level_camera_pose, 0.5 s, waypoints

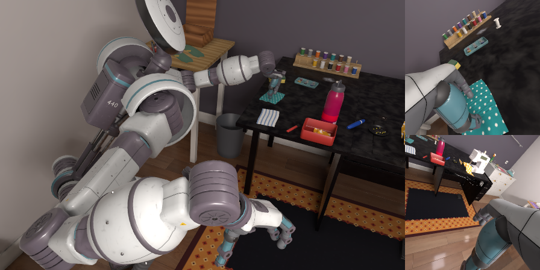R 131 610 473, 0 100 0, 90 0 43, 119, tips 21 -14 152, 30 130 154, 6 130 155. L 434 872 1718, 1 100 0, -54 0 -84, 26, tips 21 -26 153, 22 -91 155, 8 -54 92. Base. Camera 1643, 3 56 83, 100 -5 0
R533652368500600500590500543119t500500500i500500500m500500500 L608718680501600500446500416026t500500500i500500500m500500500 B500500500

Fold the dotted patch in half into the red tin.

L608719680501600500446500416015t500494500i501510500
